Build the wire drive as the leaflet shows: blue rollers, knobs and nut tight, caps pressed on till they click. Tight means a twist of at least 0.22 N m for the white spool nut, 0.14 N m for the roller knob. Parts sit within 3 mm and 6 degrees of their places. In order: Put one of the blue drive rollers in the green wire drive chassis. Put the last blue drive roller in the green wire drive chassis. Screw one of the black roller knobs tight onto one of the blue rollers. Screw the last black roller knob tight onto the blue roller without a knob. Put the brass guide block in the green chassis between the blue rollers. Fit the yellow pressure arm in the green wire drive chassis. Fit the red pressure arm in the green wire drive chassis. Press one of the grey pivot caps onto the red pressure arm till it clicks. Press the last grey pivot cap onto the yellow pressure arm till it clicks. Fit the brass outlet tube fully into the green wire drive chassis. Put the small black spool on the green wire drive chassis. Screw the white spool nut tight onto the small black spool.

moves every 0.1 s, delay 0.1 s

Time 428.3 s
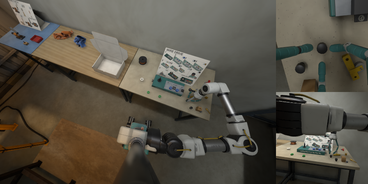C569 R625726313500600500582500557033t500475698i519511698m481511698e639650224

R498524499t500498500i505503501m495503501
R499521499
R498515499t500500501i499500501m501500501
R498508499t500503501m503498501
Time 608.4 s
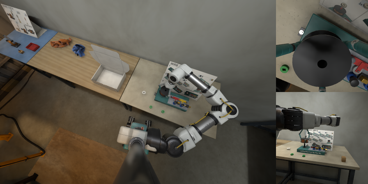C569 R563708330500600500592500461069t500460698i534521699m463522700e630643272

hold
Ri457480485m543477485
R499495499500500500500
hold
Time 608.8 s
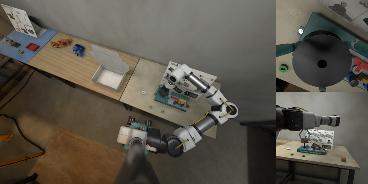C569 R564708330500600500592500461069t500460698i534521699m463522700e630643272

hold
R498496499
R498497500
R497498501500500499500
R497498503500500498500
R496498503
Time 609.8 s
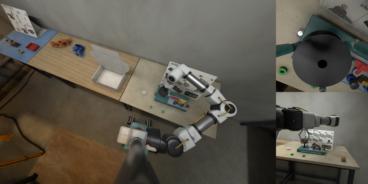C569 R563710331502600500592498461069t500461698i534521699m464523700e629644274

R499503499
R499503498
R498503499
R498504499
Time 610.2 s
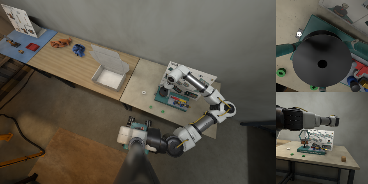C569 R563713331502600500592498461069t500461698i534521699m464523700e629645274

R498504499
R498504499
R499503499
R499503499t500526495i456481484
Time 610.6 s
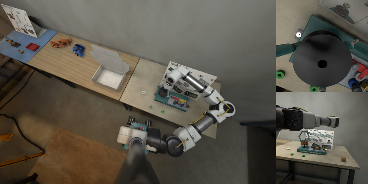C569 R563715331502600500592498461069t500461698i534521699m464523700e629646274

R499503499
R498503499
R498504499e501502499
R498504499e501502499
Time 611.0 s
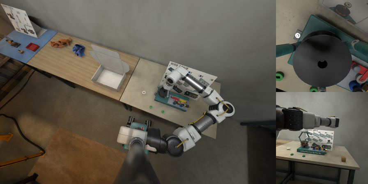C569 R563718331502600500592498461069t500461698i533522699m463523700e629647274

R499504499e501500498
R499503499
R499503499
R498503499
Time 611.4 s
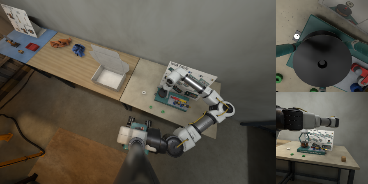C569 R563720331502600500592498461069t500461698i533522699m463523700e629647274

R498504499t499525495m545478485
R498504499
R499504499
R499504499
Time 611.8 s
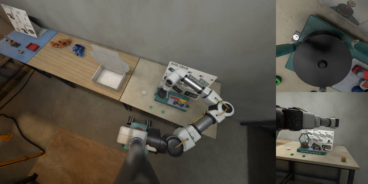C569 R563722331502600500592498461069t500461698i533522699m463523700e629648274

R499503499
R499501499
hold
hold
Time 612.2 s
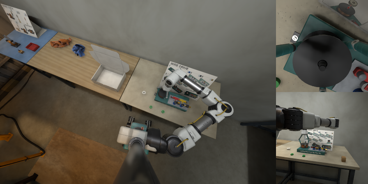C569 R563724332502600500592498461069t500461698i533522699m463523700e629649274

R499501499t500515498i472488493m528486493
R499500499t500502500i495498500m505498500
R499499499t500499500i501500500m499500500
Rt500499500i501501500m499501500
R499498499t500498500i501501500m499501500
Rt500498500i501501500m499501500
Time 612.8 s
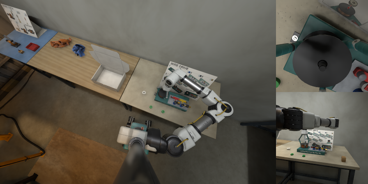C569 R564724332502600500592498461074t500458699i536523700m461525700e629649275

R499497499t500492500i507503500m494503500
R499496499t500487501i512505500m490505500
R498492499t500484501i515507500m487506500
R498486499t500487501i512506500m489505500
R497475499t500492500m494502500
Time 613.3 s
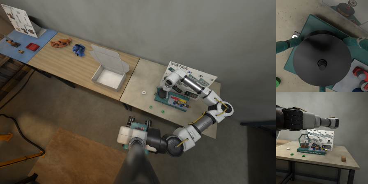C569 R564724332502600500592498461101t500444700i548529700m450530700e630649275

R495465500500498500500t500499500i501500500m500500499
R486459501500491500500
R475458503500484500500m501499500
R463468504499476500500t500502500i497498500m504497501e481483525
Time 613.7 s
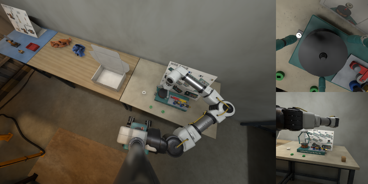C569 R562715332502600500593498463112t500438700i554531700m446531699e629645275

R455479506499472500500t500511500i486492500m515491500e478489530
R451489506499469500500t500503500i497498500m504498500e474492533
R449495506500468501500t500504500i496497500m504498500
R449497506500467501500i502501500m497502500
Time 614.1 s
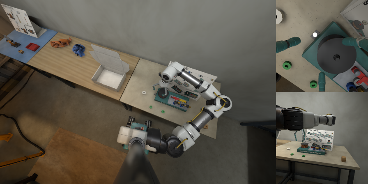C569 R551707334502600500599498489092t500445700i545526700m456525700e622641284

R449498506500467501500i498499500m501499500
R449499506500467501500m502499500
R449500507500467501500t500507499i491495499m510494499
R449502506500467501500t500502500i499499500m502499500
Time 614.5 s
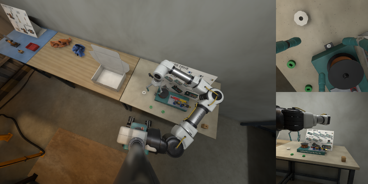C569 R536706336501600500597499524092t500446700i545526700m455526700e613640295

R450506506500468501500t500505500i498499500m501500500
R455516505500471501500
R462527505501476501500
R474534503501484501500e484517512
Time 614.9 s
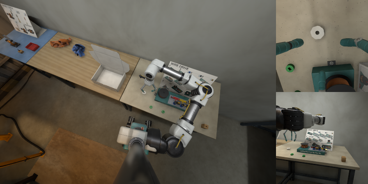C569 R521708338501600500583500555082t500453700i541524700m459524699e602642304

R485536501501491500500e491517507
R493530500e499514502
R497523499500498500500
R499514499
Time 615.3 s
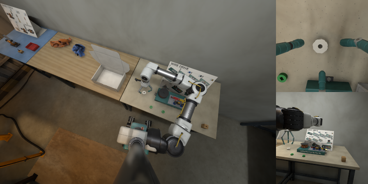C569 R515719339501600500575500567081t500453700i541524700m459524699e598647307

hold
R499502499
hold
hold
